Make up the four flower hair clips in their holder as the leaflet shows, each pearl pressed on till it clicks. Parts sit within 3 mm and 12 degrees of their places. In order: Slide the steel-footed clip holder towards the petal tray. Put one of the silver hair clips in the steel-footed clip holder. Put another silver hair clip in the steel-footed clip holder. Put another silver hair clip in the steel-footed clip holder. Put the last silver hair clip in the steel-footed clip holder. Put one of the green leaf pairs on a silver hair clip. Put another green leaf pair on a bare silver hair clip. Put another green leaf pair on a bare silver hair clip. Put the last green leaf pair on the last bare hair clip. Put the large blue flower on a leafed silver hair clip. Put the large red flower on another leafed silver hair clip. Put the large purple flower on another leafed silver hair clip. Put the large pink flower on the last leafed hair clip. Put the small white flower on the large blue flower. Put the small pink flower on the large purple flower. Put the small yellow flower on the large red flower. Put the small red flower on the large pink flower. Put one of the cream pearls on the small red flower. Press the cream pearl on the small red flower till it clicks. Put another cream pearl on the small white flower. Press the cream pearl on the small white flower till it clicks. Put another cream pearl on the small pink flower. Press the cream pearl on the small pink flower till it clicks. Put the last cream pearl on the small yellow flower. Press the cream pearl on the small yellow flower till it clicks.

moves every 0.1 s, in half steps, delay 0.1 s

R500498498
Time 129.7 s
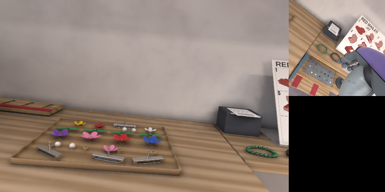C509 R586494325500600500520500598093t515490622i521603619m504605623r487605619l472601598e568451279

Rt500498500i500502499
Rt500491498i500510495m500506497r500503499
R500500500t499483493i500522486m500511493r500507496l499506496
Rt500478487i500522483m500518488r500519488l498513490
Rt500482485i500515485m500517486r500520485l497519483
Rt500490491i500504494m500511491r500516487l497516482
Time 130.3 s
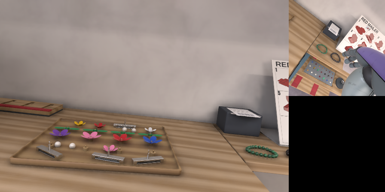C509 R586494325500600500520500598093t515470613i521627605m504620613r487619612l470611591e568451279

Rt500496495i500502496m500509492r500506494
Rt500499498r500505495
Ri500499501m500501499r500501499l501499501
R496500502t500503501i500495505m500494505r500494505l502496505
R487500505t500507505i500492508m500490509r500489509l503494508
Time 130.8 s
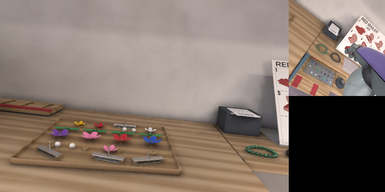C509 R586494325500600500520500598093t515463605i521629600m504631604r487631601l468623578e568451279

R475504512t500508507i500490508m500489509r500488509l502493508
R460506518t500510508i500495504m500495504r500495504l502493508
R443510529500498500500t500509506i500495504m500495503r500497503l501497503
R424514539t501506505l501497503
R411518546500498500500t501511505i500491505m500494503
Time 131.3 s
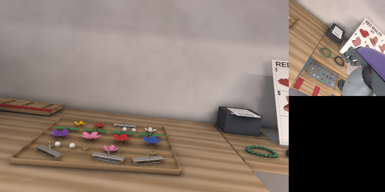C509 R576496330500600500519500598093t515476615i521618610m504618614r487619612l471614588e562452282

R401518551500496500500t500496498i500498501m500499501
R399518550t500500499i500499501m500501500
R396518552t500508503i500495502m500498501
R396516552502498502500t500498499i500501499m500501500
R394516554502496502500t500497498
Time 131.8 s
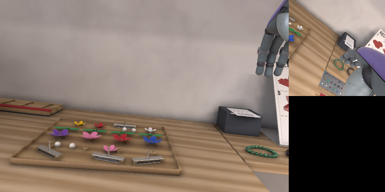C509 R551501343500600499517501598093t515483619i521611614m504615616r487618612l472613590e543456292

R396516554
R394516554502496500500
R396514552
R396514552
R396514552500498502500
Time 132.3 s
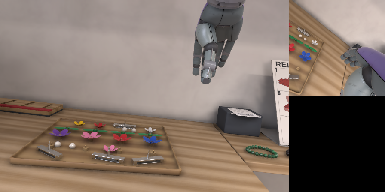C509 R525505357501600500515500599093t515478616i521615611m504617616r487618612l472613590e522459303

R394512552500496502500
R396510552
R396510552502496500500
R396510554
R394510554
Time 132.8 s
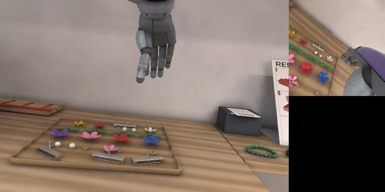C509 R499509370501600499512501599093t515478616i521615611m504617616r487618612l472613590e502462316

R396508554502498502500
R396508552502496502500
R396508552
R396506552500496500500
R401504551
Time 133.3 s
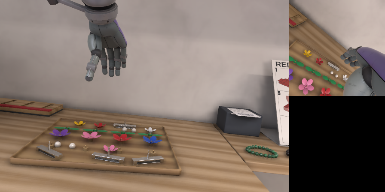C509 R472512384500600500510500599093t515478616i521615611m504617616r487618612l472613590e480464330

R409502547502498502500
R420500540502498502500
R435498532
R454498522
R471498513
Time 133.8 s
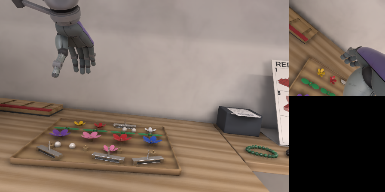C509 R452512395501600499509501600093t515478616i521615611m504617616r487618612l472613590e461464342

R485498507
R494498501
hold
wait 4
R502494496
hold
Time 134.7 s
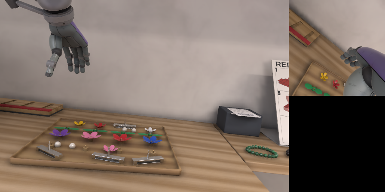C509 R448513396500600500509500600093t515478616i521615611m504617616r487618612l472613590e458464345

hold
R502498498
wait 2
B503503500
B509510500
B518520500
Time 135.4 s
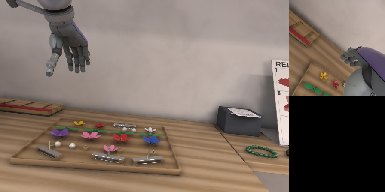C509 R449512396500600500509500600093t515478616i521615611m504617616r487618612l472613590e458464345

R500500502500498500500 B527530500
B535538500
B540543499
R500500500 B542546499
B542546500
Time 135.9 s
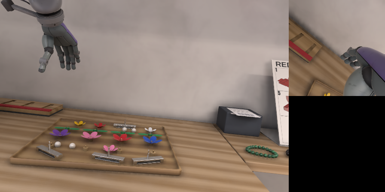C509 R436512415500600500508500600093t515478616i521615611m504617616r487618612l472612590e445464363

B541545500
B537540500
B530533500
B522524500
B513514499
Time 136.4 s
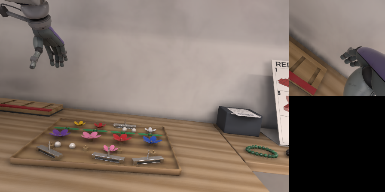C509 R419512437500600500508500600093t515478616i521615611m504617616r487618612l472613590e428464386

hold
hold
hold
hold
R500506502
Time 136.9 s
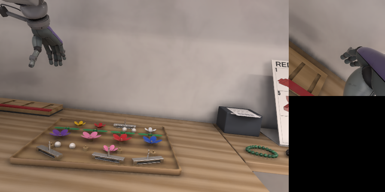C509 R416512442500600500508500600093t515478616i521615611m504617616r487618612l472613590e425464390

R498514502
R495530508
R491544513
R488562521
R483576527
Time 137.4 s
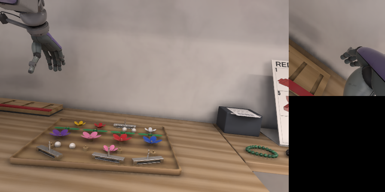C509 R415518444500600500508500600093t515478616i521615611m504617616r487618612l472613590e424469392

R481584532500498500500
R479582534
R481568530
R484554525
R491538515
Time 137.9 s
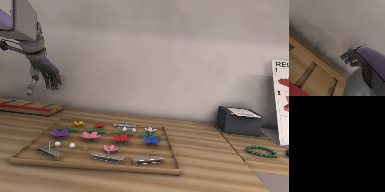C509 R409538452500600499507501600093t515478616i521615611m504617616r487618612l472612590e419486401

R495524508
R500510502
hold
hold
R502488496
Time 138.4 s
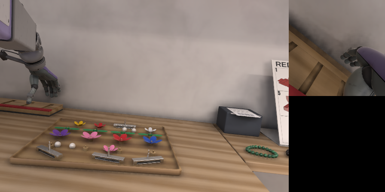C509 R408544455500600500507500600093t515478616i521615611m504617616r487618612l472612590e418491403

R506480497
R516470498
R528470497
R535488495
R535512495
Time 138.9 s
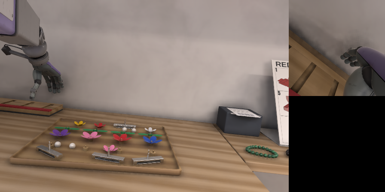C509 R412539455500600500507500600093t515478616i521615611m504617616r487618612l472612590e420487403

R524522496
R514520497502500500500
R504510498
hold
hold
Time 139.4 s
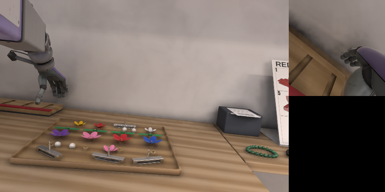C509 R416543454500600500507500600093t515478616i521615611m504617616r487618612l472612590e425491402

hold
R502512498
R502528498
R502536498
R500532496
R500526496
